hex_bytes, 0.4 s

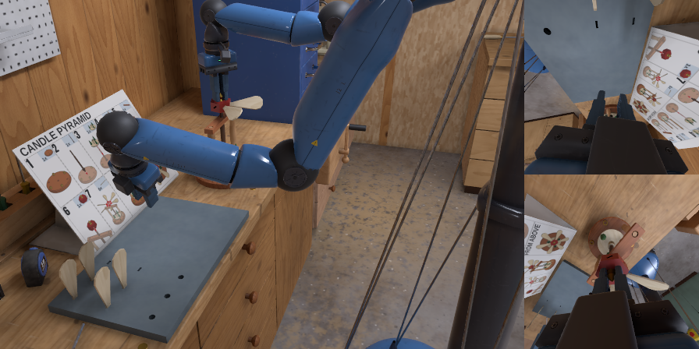R -132 440 1264, 0 100 -1, 86 1 51, 14. L -269 526 869, -2 88 47, -83 -27 48, 25. Base. Camera 692, -1 48 88, 100 3 0

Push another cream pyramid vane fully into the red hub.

8097F98007F4800565FF2B2772576B96EABD675BC3800800800
